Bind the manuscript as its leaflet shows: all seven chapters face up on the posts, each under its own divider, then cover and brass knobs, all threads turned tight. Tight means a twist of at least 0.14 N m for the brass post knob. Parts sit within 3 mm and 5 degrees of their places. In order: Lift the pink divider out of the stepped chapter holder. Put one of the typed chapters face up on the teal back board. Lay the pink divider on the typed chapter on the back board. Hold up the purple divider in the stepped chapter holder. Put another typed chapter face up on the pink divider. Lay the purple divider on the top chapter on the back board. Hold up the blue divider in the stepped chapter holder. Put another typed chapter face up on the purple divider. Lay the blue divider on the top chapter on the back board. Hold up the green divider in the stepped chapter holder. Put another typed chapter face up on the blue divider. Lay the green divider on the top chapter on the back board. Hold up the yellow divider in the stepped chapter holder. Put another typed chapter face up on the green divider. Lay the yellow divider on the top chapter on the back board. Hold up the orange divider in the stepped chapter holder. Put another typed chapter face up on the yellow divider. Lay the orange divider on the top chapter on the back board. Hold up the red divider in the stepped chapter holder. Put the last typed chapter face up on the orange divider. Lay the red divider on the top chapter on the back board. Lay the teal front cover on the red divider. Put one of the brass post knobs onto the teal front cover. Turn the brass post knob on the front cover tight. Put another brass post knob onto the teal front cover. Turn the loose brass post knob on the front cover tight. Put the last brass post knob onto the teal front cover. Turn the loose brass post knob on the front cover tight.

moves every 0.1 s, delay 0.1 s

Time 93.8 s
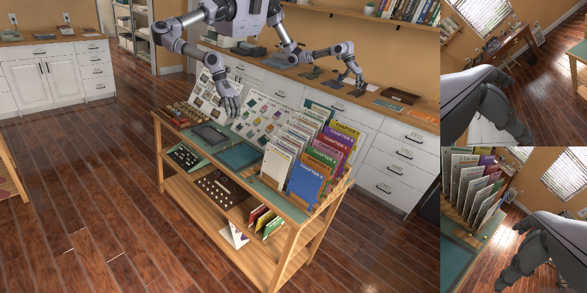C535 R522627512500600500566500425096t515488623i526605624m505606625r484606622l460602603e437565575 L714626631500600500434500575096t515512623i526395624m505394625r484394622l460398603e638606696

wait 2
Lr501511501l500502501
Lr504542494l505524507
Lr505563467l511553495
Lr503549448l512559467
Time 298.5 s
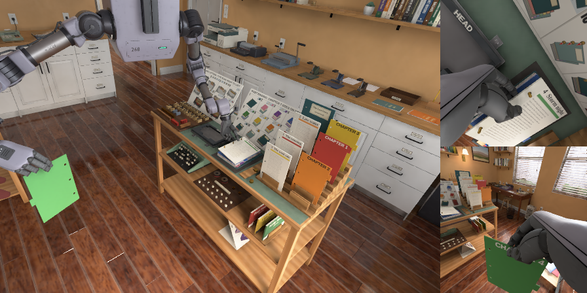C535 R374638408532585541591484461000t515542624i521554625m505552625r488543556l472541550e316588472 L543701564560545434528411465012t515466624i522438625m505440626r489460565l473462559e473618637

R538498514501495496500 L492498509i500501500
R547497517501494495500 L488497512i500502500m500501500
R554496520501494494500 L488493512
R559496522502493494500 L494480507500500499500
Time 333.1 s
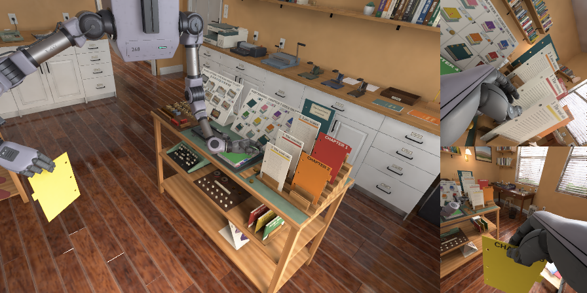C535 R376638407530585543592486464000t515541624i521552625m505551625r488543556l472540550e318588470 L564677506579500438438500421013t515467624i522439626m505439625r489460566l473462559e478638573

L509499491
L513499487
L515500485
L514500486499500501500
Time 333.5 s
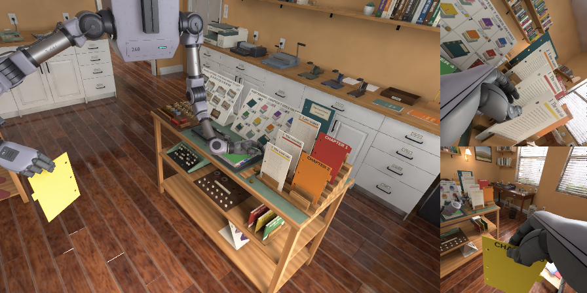C535 R376638407530585543592486464000t515541624i521552625m505551625r488543556l472540550e318588470 L567677503579500438438500421013t515467624i522439626m505439625r489460566l473462559e482637569

L512500488t500498500i500502500m500502500
L507500493t500495500i499506500m500505500
L503500497t500495500m500505500
Lt500495500i499506500m500505500
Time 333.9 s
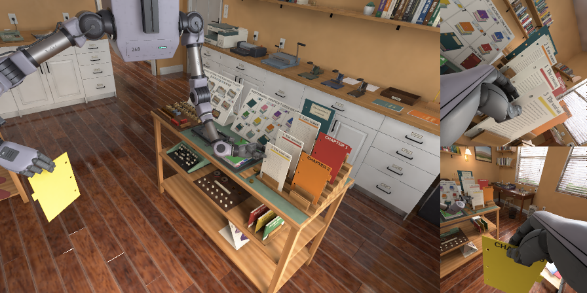C535 R376638407530585543592486464000t515541624i521552625m505551625r488543556l472540550e318588470 L572677498579500438438499421009t515465624i521441626m505441625r489460566l473462559e487635563

Lt500495500i499506500m500505500
Lt500495500m500505500
Lt501488496i499507497m500505497r500500499
Lt503474488i499513493m500511493r500500497l500500498
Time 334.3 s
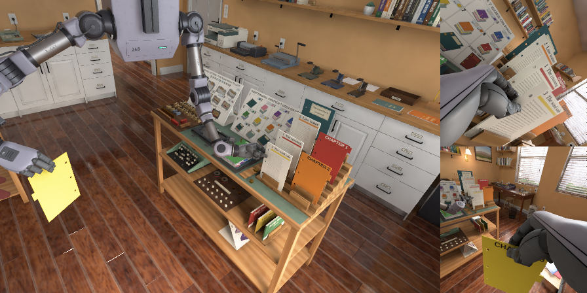C535 R376638407530585543592486464000t515541624i521552625m505551625r488543556l472540550e318588470 L572677498579500438438499421000t515462625i521446627m505446626r489460566l473462559e487635563

Lt506463479i499519490m500516489
Lt506466480r500500497l500500497
Lt506466481i498521490m500518489r500500497
Ll500500498
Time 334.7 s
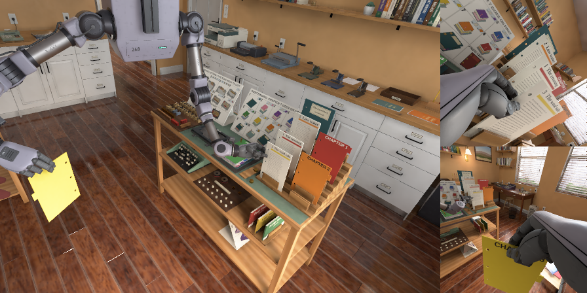C535 R376638407530585543592486464000t515541624i521552625m505551625r488543556l472540550e318588470 L572677498579500438438499421000t515458624i521447626m505447625r489460562l473462556e487635563

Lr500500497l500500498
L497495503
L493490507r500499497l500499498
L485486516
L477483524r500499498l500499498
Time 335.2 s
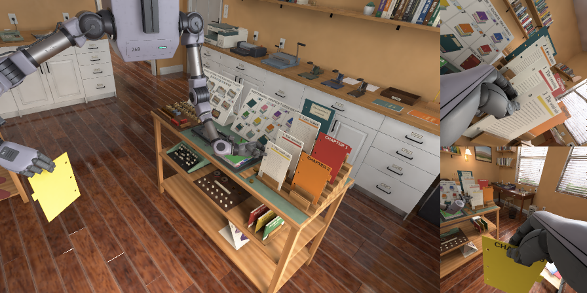C535 R376638407530585543592486464000t515541624i521552625m505551625r488543556l472540550e318588470 L571675499579500438438499421000t514459624i521447626m505447625r488460558l473462554e484636566

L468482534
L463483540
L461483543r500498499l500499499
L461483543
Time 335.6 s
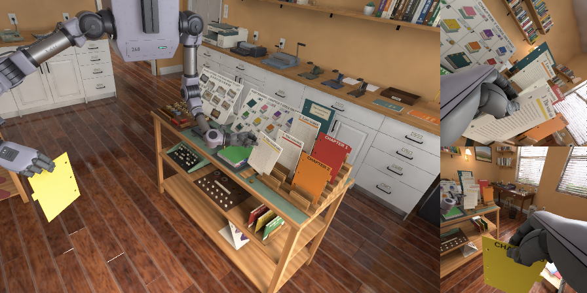C535 R376638407530585543592486464000t515541624i521552625m505551625r488543556l472540550e318588470 L559668512579501438438499421000t514458624i521447626m505447625r488459556l473461552e470639584

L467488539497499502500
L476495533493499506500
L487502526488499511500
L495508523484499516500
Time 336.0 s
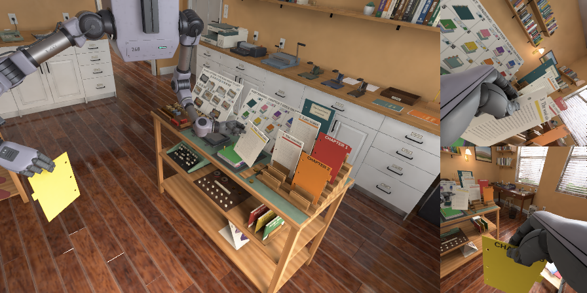C535 R376638407530585543592486464000t515541624i521552625m505551625r488543556l472540550e318588470 L546663529579503439439493421000t514458624i521447626m505447625r488457555l472460551e455636601

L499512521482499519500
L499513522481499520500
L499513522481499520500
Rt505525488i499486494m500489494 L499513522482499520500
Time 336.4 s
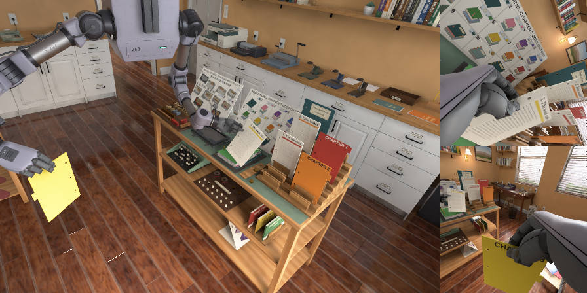C535 R376638407530585543592486464000t515541624i521552625m505551625r488543556l472540550e318588470 L544668538578508438446459427000t514458624i521447626m505447625r488457555l472460551e450632609

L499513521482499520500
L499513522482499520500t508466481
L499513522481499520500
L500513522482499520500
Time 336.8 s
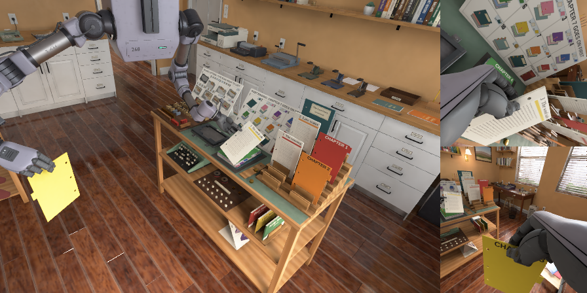C535 R376638407530585543592486464000t516541624i521552625m505551625r488543556l472540550e318588470 L544673547575514436464427441000t514458624i521447626m505447625r488457555l472460551e449628620

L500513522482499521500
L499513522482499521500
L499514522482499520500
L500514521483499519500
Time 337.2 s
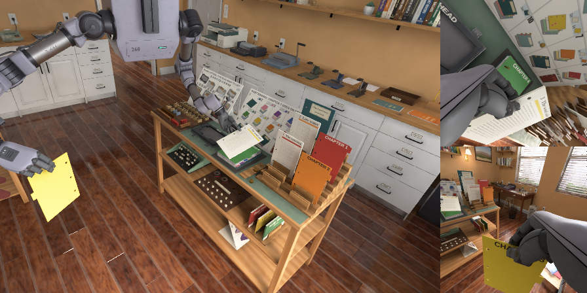C535 R376638407530585543592486464000t516541624i521552625m505551625r488543556l472540550e318588470 L544678555572518433486409460000t514458624i521447626m505447625r488457555l472460551e457620635

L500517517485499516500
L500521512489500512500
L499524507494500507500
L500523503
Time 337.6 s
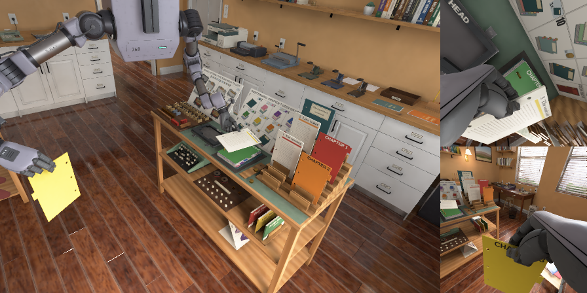C535 R376638407530585543592486464000t516541624i521552625m505551625r488543556l472540550e318588470 L543686563567520429512402483000t514458624i521447626m505447625r488457555l472460551e468613644

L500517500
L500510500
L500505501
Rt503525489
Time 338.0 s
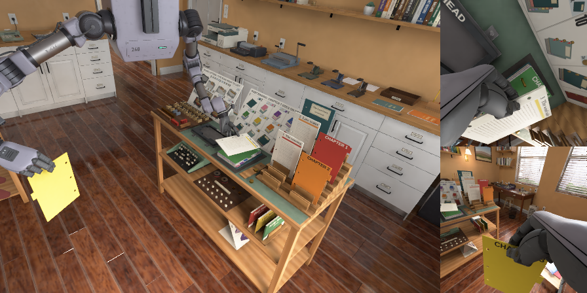C535 R376638407530585543592486464000t516541624i521552625m505551625r488543556l472540550e318588470 L543694564567521429515402485000t514458624i521447626m505447625r488457555l472460551e467616641

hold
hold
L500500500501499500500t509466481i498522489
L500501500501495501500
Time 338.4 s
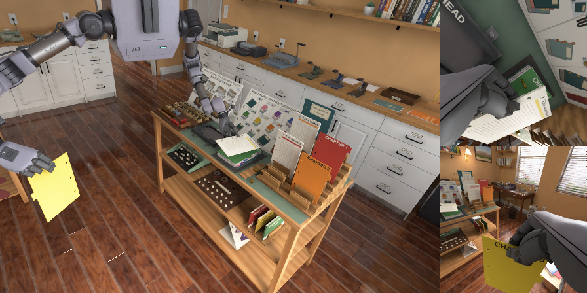C535 R376638407530585543592486464000t515540624i521552625m505551625r488543556l472540550e318588470 L543694564567521429515402485000t514458624i521447626m505447625r488457555l472460551e467616641

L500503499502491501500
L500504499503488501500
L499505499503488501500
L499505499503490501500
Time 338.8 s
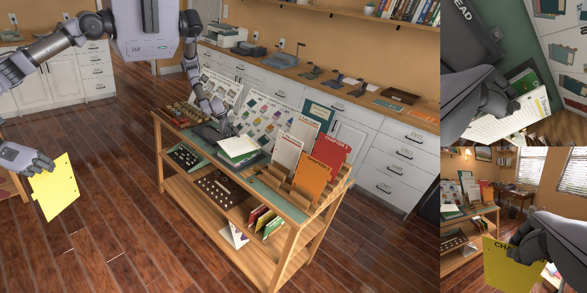C535 R376638407530585543592486464000t515540624i521552625m505551625r488543556l472540550e318588470 L544695564574524437517403484000t515459624i521447626m505447625r488457555l472460551e464619638

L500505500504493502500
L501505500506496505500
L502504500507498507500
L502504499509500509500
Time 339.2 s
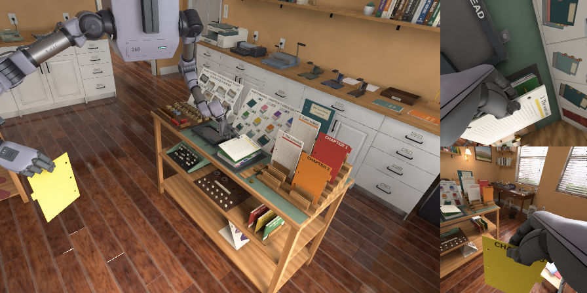C535 R376638407530585543592486464000t515540624i521552625m505551625r488543556l472540550e318588470 L544698565579530447523405479000t515459624i521447626m505447625r488457555l472460551e462622633

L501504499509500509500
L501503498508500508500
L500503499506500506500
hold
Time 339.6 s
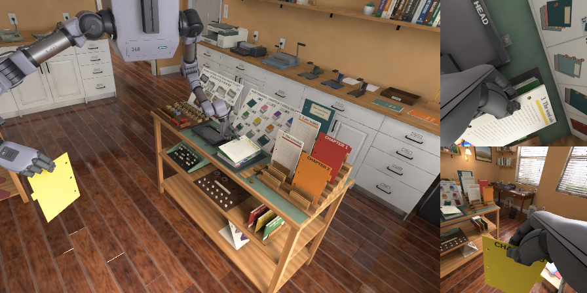C535 R376638407530585543592486464000t515540624i521552625m505551625r488543556l472540550e318588470 L544700565575545452533411468000t515458624i521447626m505447625r488457555l472460551e465624630

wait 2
Lt504481492i499513495m500510495
Lt500498500i500501500m500501500
Lt500501500i500499500m500499500
hold
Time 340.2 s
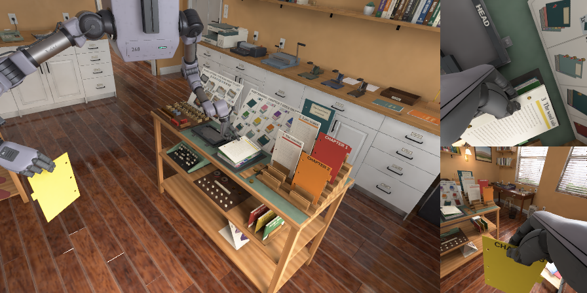C535 R376638407530585543592486464000t515540624i521552625m505551625r488543556l472540550e318588470 L544701564574548453535413466000t515459624i521445627m505446626r488457555l472460551e466625629

Lt501500499i500500499m500500499
Lt501501500i500500499m500500499
Lt500504500i500497499m500496499
Lt500506500i501495499m500495499r500502504l500501504
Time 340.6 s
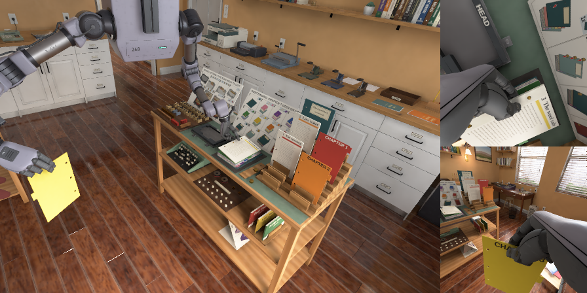C535 R376638407530585543592486464000t515540624i521552625m505551625r488543556l472540550e318588470 L544701564574549453536413466002t515461624i521443626m505444626r488457555l472460551e466625629

Lt500506500r500503506l501502505
Lt500502501i500498500r500502507l501502505
Rt503525488m500490495 Li500501500m500499501r500501506l500501504
Ll500500503
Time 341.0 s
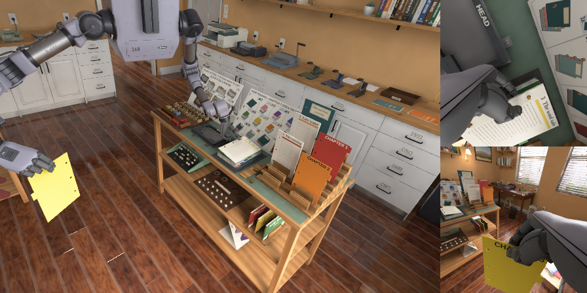C535 R376638407530585543592486464000t515540624i521552625m505551625r488543556l472540550e318588470 L544700564574549453536413466012t515466624i522439625m505440625r489460562l473463557e466625629

R504500502 L500499500r500500503
R513499505500498499500 L500498500l500500501
R525498509501497497500 L498497502i500501500r500500501
R537497514501496496500 L494498507m500501500
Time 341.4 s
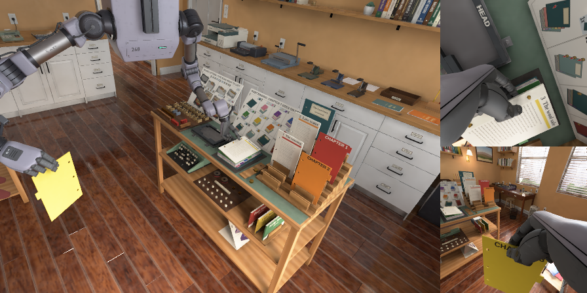C535 R380638408530585543592485465000t515541624i521552625m505551626r488543556l472540550e318589470 L544700564574549453536413466011t515466625i522439625m505440625r489460566l473462559e466625630

R547497518501495495500 L490498511i500502500
R554497522501493494500 L488496513
R560496523502493493500 L491488510500500499500t500503500i500498500m500498500
R561495523502493493500 L497474504501501497500t500505500i501494500m500495500
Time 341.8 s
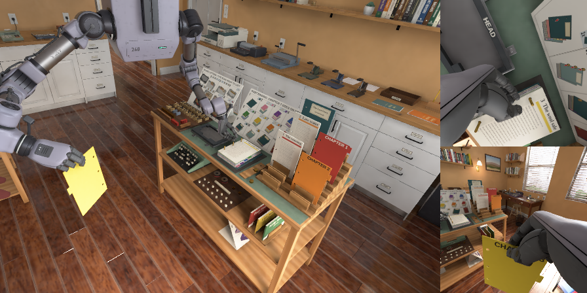C535 R400637416533582547594478473000t515541624i521552625m505551626r488543556l472540550e325598470 L540698569574549453536413466010t515466625i522441625m505440626r489460566l473462559e463622633

R560495522501493494500 L506462492504504490500
R562495523501493493500 L515455479509509477500
R562496523501493493500 L520455469512512467500
R561496523501493494500 L517457465514513464500
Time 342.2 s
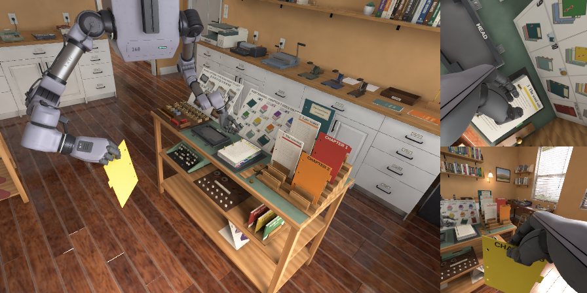C535 R426635426535577553593470481000t515541624i521552625m505551626r488543556l472540550e342614471 L543682564579536450513411457020t515470625i522435625m505435626r489460566l473462559e459621634

R561495523502493494500 L512462467513512468500
R562496524502493493500 L506470473510510475500
R560496523501493493500t504527487i499485493m500489494 L502475475509509478500
R560496523501493494500 L499472470512510476500
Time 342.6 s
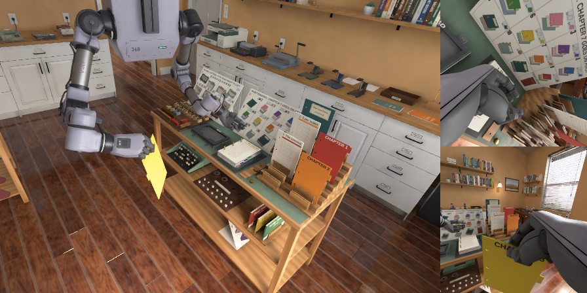C535 R452633435537573558592461490000t515541624i521552625m505551626r488543556l472540550e368625475 L547667551580511442470423444021t515470625i522435625m505435626r489460566l473462559e452626623

R561495523501492494500t504530484i499483492m500487492 L497470464514511475500
R560495522501493494500t505533482i498482491m500485491 L495474466512510477500
R561496523501493493500t505534480i498481490 L493478469512510479500
R561496524501493493500 L491478469512510480500
